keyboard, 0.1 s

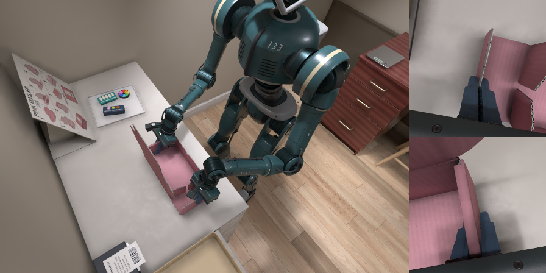R -167 955 597, -40 88 -26, -56 -1 83, 9. L 23 914 353, -21 97 -14, -56 0 83, 2. Base. Camera 977, 4 81 58, 100 -5 0

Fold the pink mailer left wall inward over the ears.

R> x3 L> f1 x2
